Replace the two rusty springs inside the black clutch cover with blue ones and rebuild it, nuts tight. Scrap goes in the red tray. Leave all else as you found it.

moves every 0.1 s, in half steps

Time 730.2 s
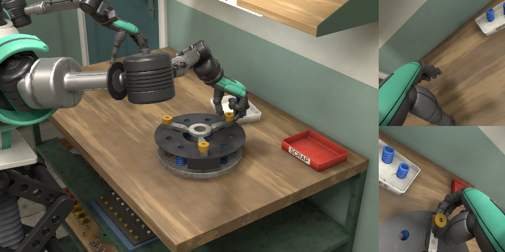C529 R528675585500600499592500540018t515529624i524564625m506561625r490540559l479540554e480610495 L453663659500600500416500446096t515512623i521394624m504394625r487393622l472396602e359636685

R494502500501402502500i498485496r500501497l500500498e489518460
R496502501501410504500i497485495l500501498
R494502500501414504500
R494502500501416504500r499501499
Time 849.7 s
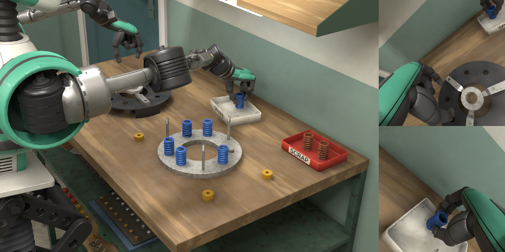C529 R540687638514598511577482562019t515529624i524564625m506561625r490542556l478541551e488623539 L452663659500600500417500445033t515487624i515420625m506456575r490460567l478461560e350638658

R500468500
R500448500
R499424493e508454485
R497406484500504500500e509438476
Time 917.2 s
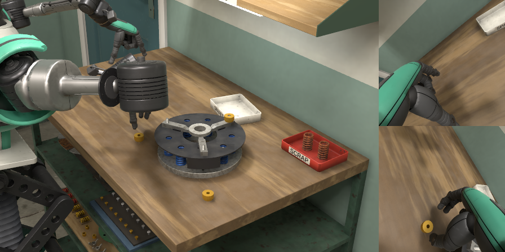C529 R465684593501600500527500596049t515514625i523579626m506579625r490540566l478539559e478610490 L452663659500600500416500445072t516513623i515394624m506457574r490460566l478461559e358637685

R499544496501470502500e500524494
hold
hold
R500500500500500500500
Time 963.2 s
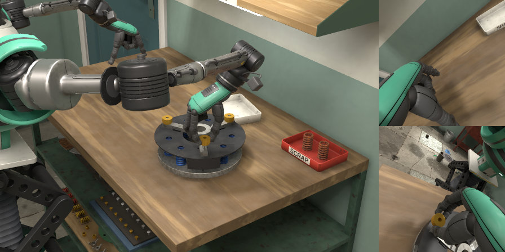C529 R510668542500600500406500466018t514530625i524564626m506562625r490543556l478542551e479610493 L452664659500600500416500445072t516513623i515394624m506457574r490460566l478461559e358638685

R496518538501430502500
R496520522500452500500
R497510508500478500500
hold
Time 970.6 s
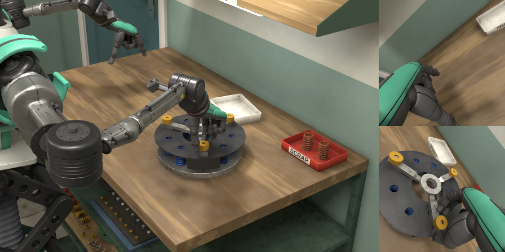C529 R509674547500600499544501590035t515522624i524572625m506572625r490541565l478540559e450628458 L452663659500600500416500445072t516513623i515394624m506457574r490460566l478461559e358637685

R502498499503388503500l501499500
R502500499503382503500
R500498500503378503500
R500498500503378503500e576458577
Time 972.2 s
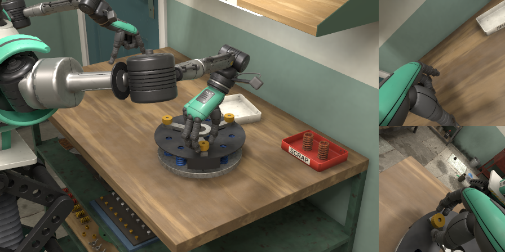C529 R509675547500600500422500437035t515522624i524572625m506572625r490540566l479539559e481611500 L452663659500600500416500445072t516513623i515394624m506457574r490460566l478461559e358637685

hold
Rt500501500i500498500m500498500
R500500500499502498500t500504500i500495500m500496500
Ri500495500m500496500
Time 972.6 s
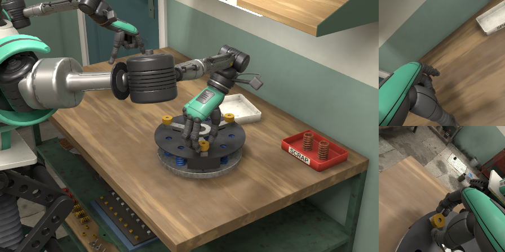C529 R509675547500600500422500437030t515524624i524569625m506569625r490540566l479539559e481611500 L452663659500600500416500445072t516513623i515394624m506457574r490460566l478461559e358637685

R500500497500502500500t500504500i500495500m500496500
Rt500504500i500495500m500496500
R500498500500504500500i500495500m500496500
R500498500500506500500t500499500i500495500m500496500
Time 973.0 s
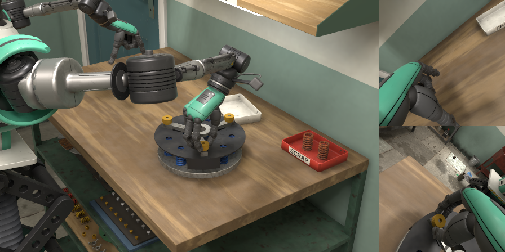C529 R509675547500600500421500439022t515527624i524564626m506565625r490540566l479539559e481611500 L452663659500600500416500445072t516513623i515394624m506457574r490460566l478461559e358637685

R500500500500508500500i500499500m500496500
R500500500500516500500m500495500
R500500500500530500500t500504500i499496499m500499500
R500500500500562497500t501510498i499493498m500497498r500501498l500501498e496504480
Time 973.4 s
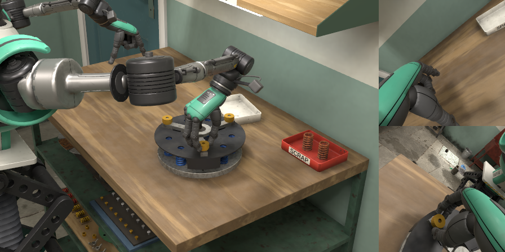C529 R509675547500600500412500452022t514526625i524563626m506563626r490540566l479539559e481612499 L452663659500600500416500445072t516513623i515394624m506457574r490460566l478461559e358637685

R500500500500596497500r500500497l501500497
R500500500499614498500t502511497m500496498r500500497l501500497e481510445
R499500498500618500500t502512497i498493498m500495498r500500497l501500497
R499500498499618498500t503513497i498492498r500500497
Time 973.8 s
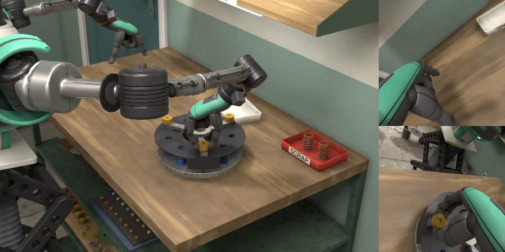C529 R509675547500600499404500527020t514527624i524562626m506562625r490540562l479539556e478613489 L452663659500600500416500445072t516513623i515394624m506457574r490460566l478461559e358637685

R499502498500620497500t503514496m500494497r500500497l500500498e451522407
R497502500500620497500t504516496i499491498r500500497l500500498
R497502500502620499500i499491497l500500498
R497502500502618499500m499495498r500501497l500501498
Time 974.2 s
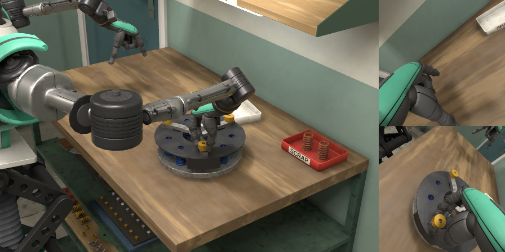C529 R510675547500600499455500589019t513527624i524561626m507562624r491540559l479539553e467619472 L452663659500600500416500445072t516513623i515394624m506457574r490460566l478461559e358636685

R496502501499618498500
R496502501499616498500e425546438
R496502501499614498500r499501499l500501499
R496502501500610497500e447534467
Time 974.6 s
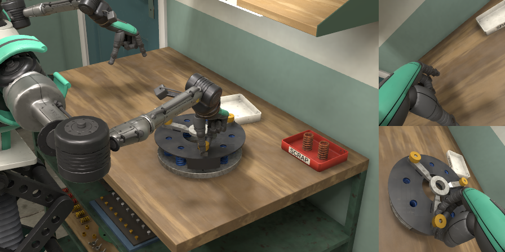C529 R510675547499600500533501594019t513527624i524561625m506562624r490541557l479541552e453627459 L452663659500600500416500445072t516513623i515394624m506457574r490460566l478461559e358637685

R496502501497606497500
R494502502497604497500t506516496r500501499l500501499
R494502502497604497500
R496502501497606497500
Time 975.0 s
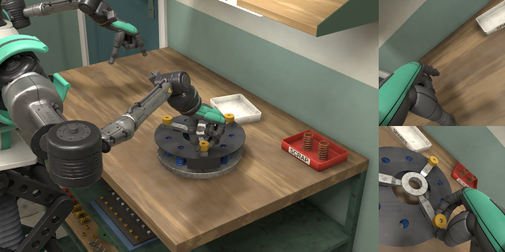C529 R510675546499600500587500549019t513528624i524562625m506563624r490542556l478542551e449628457 L452663659500600500416500445072t516513623i515394624m506457574r490460566l478461559e358637685

R497500503497612497500
R497500503496618498500
R497500503496620498500e592446584 Le502500499
R498500501495620497500
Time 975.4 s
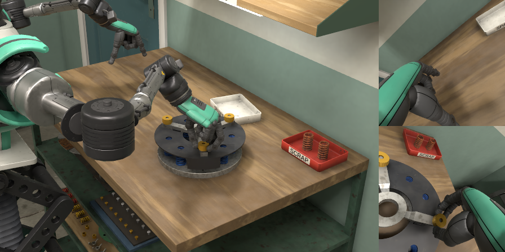C529 R510675547499600501596501471019t514528624i525562626m506563625r490542556l478542551e463621468 L452663659500600500416500445072t516513623i515394624m506457574r490460566l478461559e358637685

R498498501495618497500
R498498501496618498500e565464602
R498498501496618498500
R498498501496620498500e541480589
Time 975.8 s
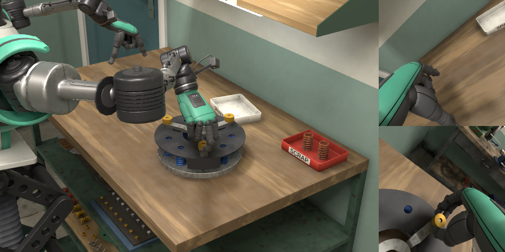C529 R509675547500600501544501410019t515528624i525563626m506563625r490542556l478542551e476613486 L452663659500600500416500445072t516513623i515394624m506457574r490460566l478461559e358637685

R498498501496620498500e529476576
R500496500497602500500e516470558 Le500498500
R500496500497560500500
Ri497489497m500494499r500501500
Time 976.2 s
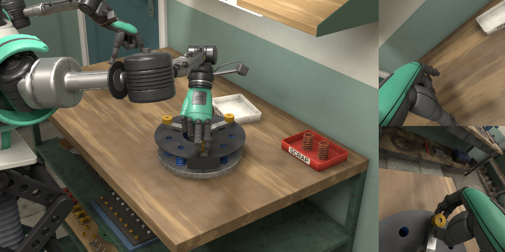C529 R509675547500600500488500401019t515528624i525563626m506563625r490542556l478542551e480609498 L452664659500600500416500445072t516513623i515394624m506457574r490460566l478461559e358637685

hold
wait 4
R500496500
hold
hold
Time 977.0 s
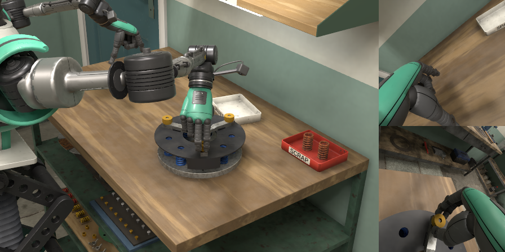C529 R509675547500600500488500401020t516528624i524563626m506562626r490543556l478542551e480609498 L452663659500600500416500445072t516513623i515394624m506457574r490460566l478461559e358637685

R500496500500496500500t501509498i499493498m500497499
R500494500500492500500t500502500i500499500m500499500
R500492500500484500500t500499500i500501500m500501500
R500492500500474500500t500499500i500502500m500502500
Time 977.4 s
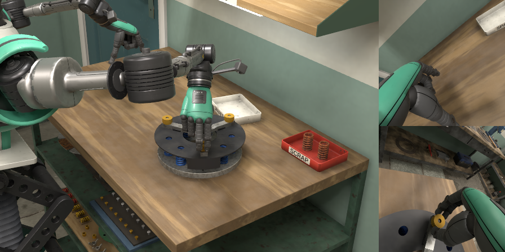C529 R509674547500600499496499400023t515526625i524564626m506564626r490543556l478542551e480609497 L452663659500600500416500445072t516513623i515394624m506457574r490460566l478461559e358637685

R498496501501440502500t500498500i500502500m500502500e490494477
R498500501501406502500t500498500i500502500m500503500
R499502498501384502500t500494499i499509499m500508499r500499502l500499502e472502434
R499500498501380502500t500496500i499508499m500508499r500497504l500499503
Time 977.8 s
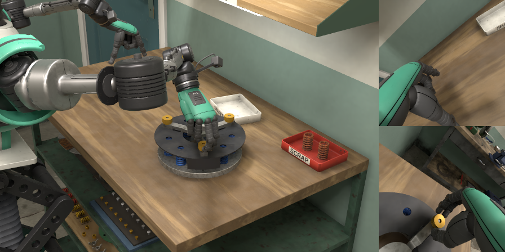C529 R509674547500600500557500418032t515523624i523570626m506570625r490542557l478541552e477609489 L452663659500600500416500445072t516513623i515394624m506457574r490460566l478461559e358637685

R497500500503380503500t500498500i500505499m501505499r500498506l501498506
R496502501503382503500r500499504l500499504
R497502503501380502500i501498500m500499500
R498502501501380502500i500499500r500500502l500500502
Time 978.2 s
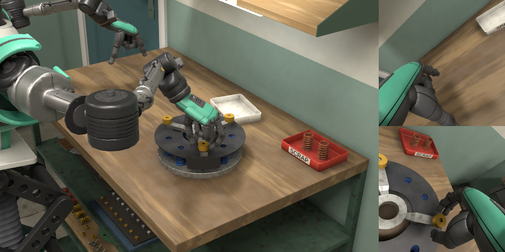C529 R509674547500600499599500487036t515522624i524572625m506572625r490540562l478540556e465618470 L452663659500600500416500445072t516513623i515394624m506457574r490460566l478461559e358637685

R500502500501380502500
R499502498504382502500r500500502
R500500497504386502500r500500502l500500502e442532461
R502500499504392502500r500500502
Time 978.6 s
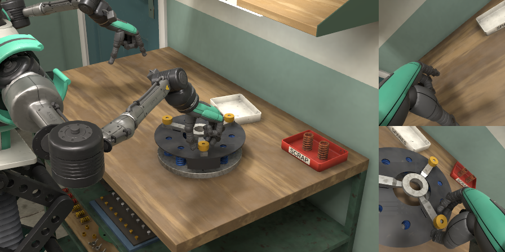C529 R509674547500600499578501562035t515522624i524572625m506572625r490540565l478540559e450629458 L452663659500600500416500445072t516513623i515394624m506457574r490460566l478461559e358637685

R502500499504396502500r500500502l501500501
R502498499504396502500l501499501
R502500499503394503500
R502500499503388503500
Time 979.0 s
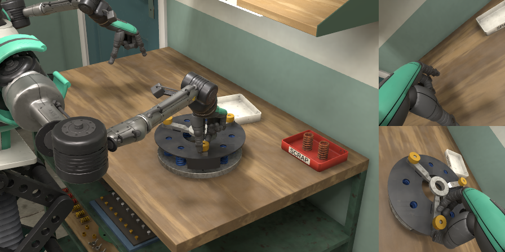C529 R509674547501600499517501599035t515522624i524572625m506572625r490540566l479539560e452627459 L452663659500600500416500445072t516513623i515394624m506457574r490460566l478461559e358637685

R500498500503382503500
R500498500503380503500
R501498502503380503500e580460579
R503498500501380502500
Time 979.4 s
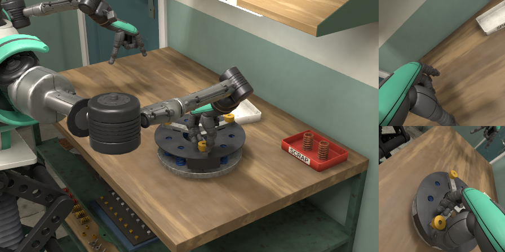C529 R509674547500600500439500579035t515522624i524572625m506572625r490540566l479539560e466620470 L452663659500600500416500445072t516513623i515394624m506457574r490460566l478461559e358637685

R502496499501380502500
R499498498500378503500e556470595
R500500500498378501500
R502500499498380501500e534476582
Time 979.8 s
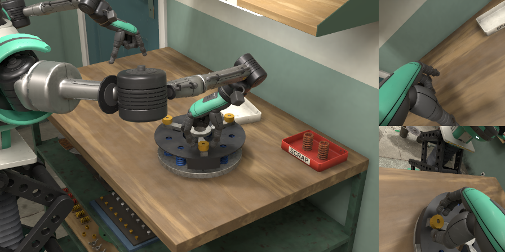C529 R509674547500600501400500508035t515522624i524572625m506572625r490540566l479539560e477614488 L452663659500600500416500445072t516513623i515394624m506457574r490460566l478461559e358637685

R500504497498380501500
R502502499498380501500e516482555
R500502500497400500500
R500500500497444500500
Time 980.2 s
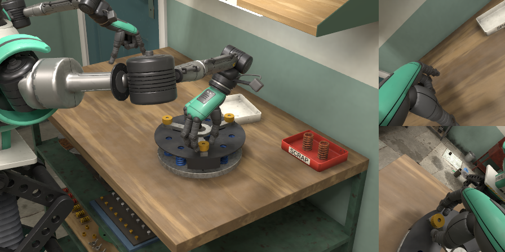C529 R509675547500600500421500439035t515522624i524572625m506572625r490540566l479539560e481611499 L452663659500600500416500445072t516513623i515394624m506457574r490460566l478461559e358637685

hold
hold
hold
hold
hold
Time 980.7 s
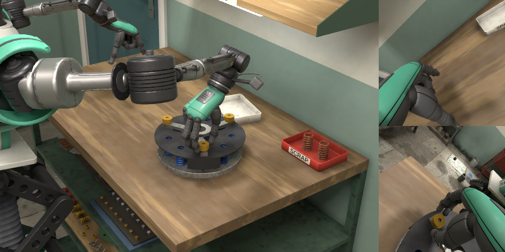C529 R509675547500600500422499437035t515522624i524572625m506572625r490540566l479539560e481611500 L452663659500600500416500445072t516513623i515394624m506457574r490460566l478461559e358637685

Rt500505500i500495500m500495500
hold
Rt500505500i500495500
R500500500502502499500t500505500i500495500m500495500
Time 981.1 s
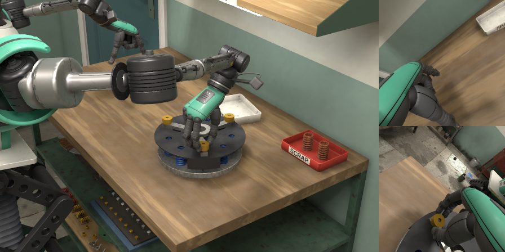C529 R509675547500600500422500437026t515526625i524567625m506567625r490540566l479539560e481611500 L452663659500600500416500445072t516513623i515394624m506457574r490460566l478461559e358637685

Rt500502500i500495500
R499498498500504500500t500499500i500495500m500495500
R499498498500506500500i500500499m501495500
R500500500500508500500i500501500m501495500
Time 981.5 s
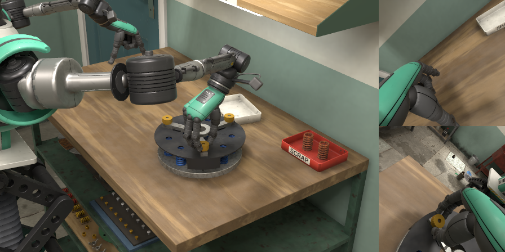C529 R509675547500600500420500440023t515525625i524564625m506562626r490540566l479539560e481611499 L452663659500600500416500445072t516513623i515394624m506457574r490460566l478461559e358637685

R500500500500516500500t500507498i500497499m500499499l500500499
R500500500500530500500t501512497i499494499m499497498r500500497l500500498
R502500499499562498500t501512497i499493498l501500497e496502483
R500500500499596498500t502513498m500495498r500500497
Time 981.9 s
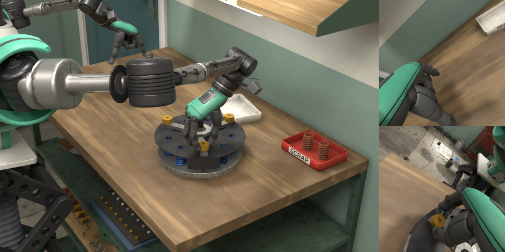C529 R509675547500600499406500467020t514527624i524563625m506563625r490540564l479539558e481612498 L452663659500600500416500445072t516513623i515394624m506457574r490460566l478461559e358637685

R499500498499614498500t502513497r500500497l501501497
R499500498502620499500t503514496i499493498m500494497r500500497e472514426
R499502498502620499500t503516495i499492498m500493497r500500497l500500498
R497502500500620497500t504517495r500500497l500500498
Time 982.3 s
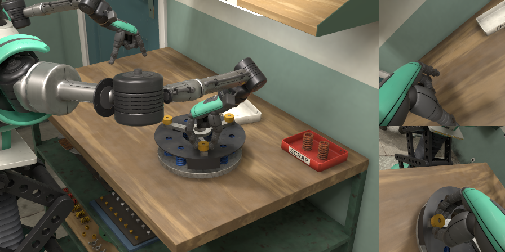C529 R510675547500600500412500547020t514527624i524563625m506562625r490540560l479539555e476614485 L452663659500600500416500445072t516513623i515394624m506457574r490460566l478461559e358637685

R497502500499618498500l500500498
R496502498500618500500r500501497l500501498
R494502500500618500500
R494502500500618497500
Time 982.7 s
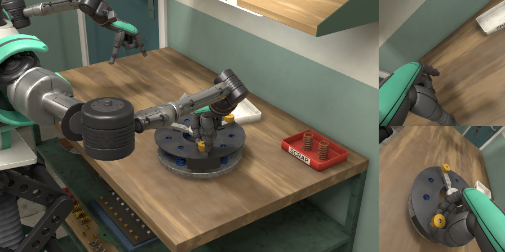C529 R510675547499600499474501597020t514527624i524562625m507562625r491541557l479540552e463621468 L452663659500600500416500445072t516513623i515394624m506457574r490460566l478461559e358637685

R494502502500616497500t505517496r499501499l500501499
R494502502499612498500e434538454
R494502502499608498500
R494502502497604497500m499493497r500501499l500501499
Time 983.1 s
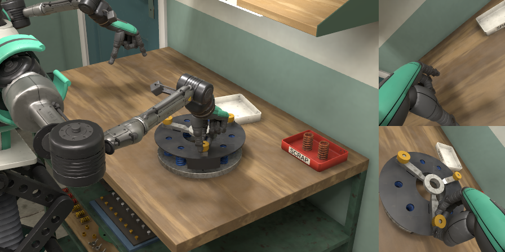C529 R510675547499600500548500587019t515528624i524561625m507563625r490542557l478541552e450628458 L452663659500600500416500445072t516513623i515394624m506457574r490460566l478461559e358637685

R496502501497604497500
R496502501497604497500
R497502503497606497500
R497502503497610497500
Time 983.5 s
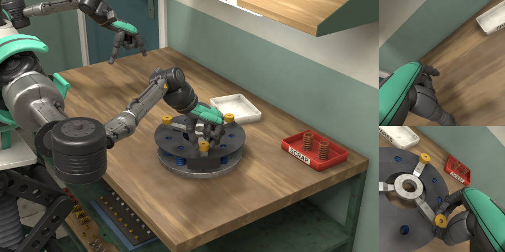C529 R510675547499600500594500534018t516529624i524562625m506564625r490542556l478542551e451627458 L452663659500600500416500445072t516513623i515394624m506457574r490460566l478461559e358637685

R497500500497616497500
R497500500496620498500e588450580 Le500498500
R497500500496620498500t502514496m500490497r500501500
R497498500496620498500e582446603
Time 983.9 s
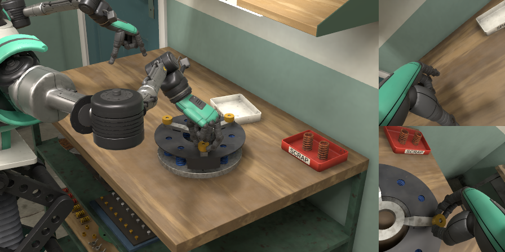C529 R510675547500600501589501454018t517530624i524562625m506564625r490543556l478542551e467618472 L452663659500600500416500445072t516513623i515394624m506457574r490460566l478461559e358637685

R497498500496620498500
R497498500496620498500
R497498500494618500500e541480586
R498498501497618500500t499514496e530472577
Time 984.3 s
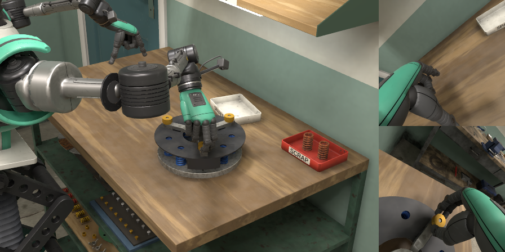C529 R509675547500600500526500404018t518529624i524563625m506563625r490543556l478542551e478613490 L452663659500600500416500445072t516513623i515394624m506457574r490460566l478461559e358637685

R498496501497604500500e517470559
R498496501499564498500 Le500504500
Re504494510
R497498500500504500500
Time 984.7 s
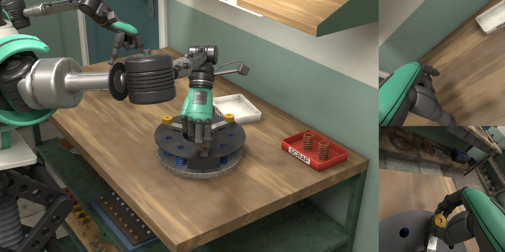C529 R509675547500600500488500401018t517529624i524562625m506564626r490543556l478542551e481610498 L452664659500600500416500445072t516513623i515394624m506457574r490460566l478461559e358637685

hold
Rt499512496m500491496
R497496500500496500500t499506498i499497499m500496498
R497496500500492500500t500499500i500501500m500501500
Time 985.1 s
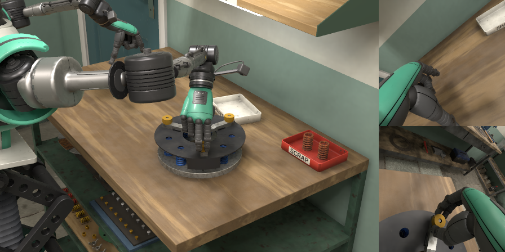C529 R509675547500600500488500401020t517529624i524563625m506564625r490543556l478542551e481609498 L452663659500600500416500445072t516513623i515394624m506457574r490460566l478461559e358637685

R497494500500484500500
R498492501500476500500t500499500i500502500m500502500
R498494501501448502500t500498500i500502500m500502500
R500498500501414502500t500497500i500504500m500504500e484496461
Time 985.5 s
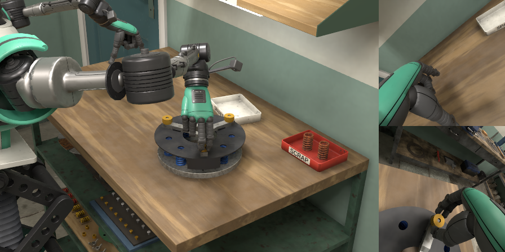C529 R509674547499600500514500401025t517526624i525566626m506566626r490543556l478542551e480609496 L452663659500600500416500445072t516513623i515394624m506457574r490460566l478461559e358637685

R499502498501390502500t499494500i500508500m500506500r500498503l501498502
R499500498501382502500t498496500i499506500r500497504l500499503e464508420
R497500500501380502500r500498506l501498506
R497500503503380503500i499500500l500499503
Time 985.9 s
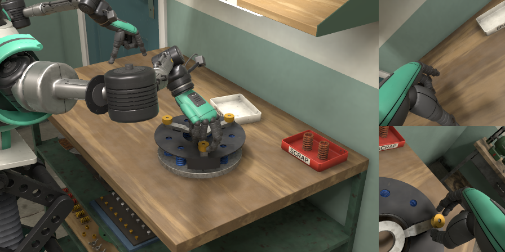C529 R509674547500600500582500443035t516522624i524572626m506572626r490540561l479540555e473611482 L452663659500600500416500445072t516513623i515394624m506457574r490460566l478461559e358637685

R498502501503380503500l501498503
R500500500503380500500r500500502l500499503
R499502498503380500500r500500502
R497500500504380502500r500500502
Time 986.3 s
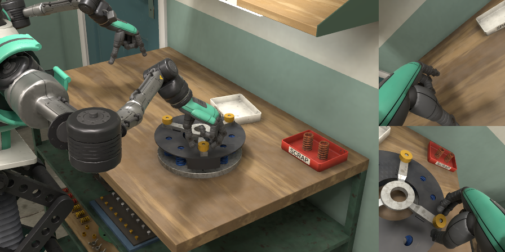C529 R509674547500600499598501522035t516522624i523572626m506572626r490540564l478539559e457624463 L452663659500600500416500445072t516513623i515394624m506457574r490460566l478461559e358637685

R500500500504386502500r500500502l500500501
R502500499504392502500
R503500497504394502500
R502500499504396502500
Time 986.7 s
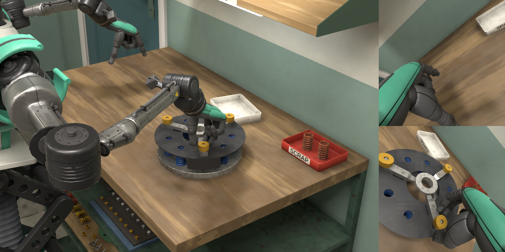C529 R509674547500600499556501583035t516522624i523572626m506572626r490540566l478539559e449629457 L452663659500600500416500445072t516513623i515394624m506457574r490460566l478461559e358637685

R503498500504394502500
R502500499503390503500
R502498499503384503500
R502498499501380502500
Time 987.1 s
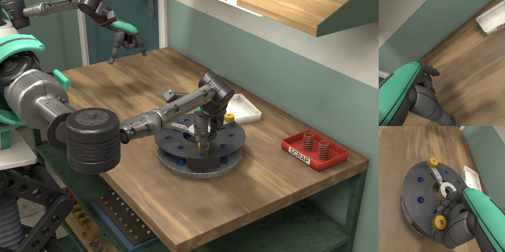C529 R509674547500600500482500598035t516522624i523572626m506572626r490540566l478539559e457624462 L452663659500600500416500445072t516513623i515394624m506457574r490460566l478461559e358637685

R503498500501380502500
R501498502501380502500e575456586
R500498500501380502500
R502496499501380502500e560464593
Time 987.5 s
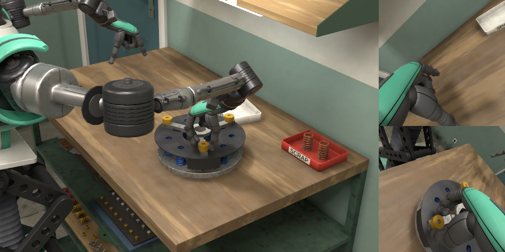C529 R509674547501600501416500554035t516522624i523572626m506572626r490540566l478539559e471616478 L452663659500600500416500445072t516513623i515394624m506457574r490460566l478461559e358637685

R500500497500380503500
R502500499498380501500
R500502500498378501500e529484576
R500502500498378501500
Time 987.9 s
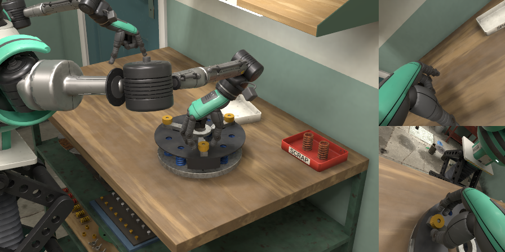C529 R509675547500600501404500473035t516522624i523572626m506572626r490540566l478539559e480612494 L452663659500600500416500445072t516513623i515394624m506457574r490460566l478461559e358637685

R502500499498390501500
R500502497497432500500
R502500499499472498500
R500500500
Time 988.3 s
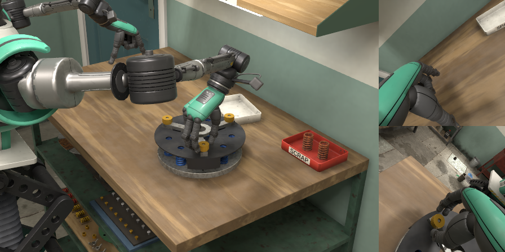C529 R509675547500600500423500437035t516522624i523572626m506572626r490540566l478539559e481611500 L452663659500600500416500445072t516513623i515394624m506457574r490460566l478461559e358637685

hold
hold
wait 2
R500502497
hold
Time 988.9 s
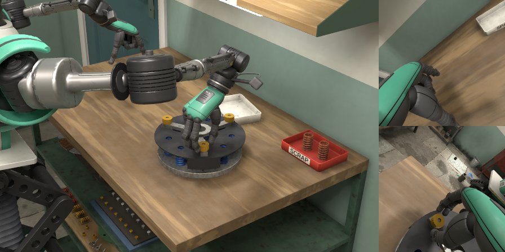C529 R509675547500600500422500437035t516522624i523572626m506572626r490540566l478539559e481611500 L452663659500600500416500445072t516513623i515394624m506457574r490460566l478461559e358637685

hold
hold
Rt499504500i500496500m500496500
R498498501500502500500t499505500i500494500m500494500
Rt500505500
